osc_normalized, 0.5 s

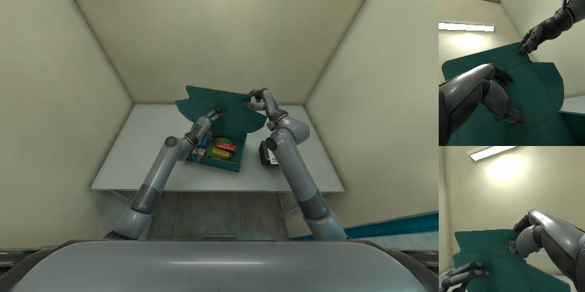R 599 -101 322, 53 74 -41, 75 -19 63, 0, tips 18 38 123, 24 54 126, 6 48 124, -14 42 57. L 595 1 192, 59 -67 -44, -40 23 -89, 80, tips 17 1 123, 28 -95 125, 6 -96 124, -13 -40 67. Base. Head 0 54. Camera 121 0 678, 58 0 -81, 0 -100 0

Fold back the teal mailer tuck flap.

[-0.016, 0.002, -0.015, -0.027, -0.101, 0.007, 1.00, 0.000, 0.000, 0.000, 0.000, 0.000, 0.000, 0.000, 0.000, 0.000, -0.001, 0.008, -0.001, 0.000, 0.000, 0.000, 0.000, 0.000, 0.000, -0.67, 0.000, 0.000, 0.000, 0.000, 0.000, 0.000, 0.000, 0.000, 0.000, 0.000, 0.000, 0.000, 0.000, 0.000, 0.000, 0.000, 0.000]
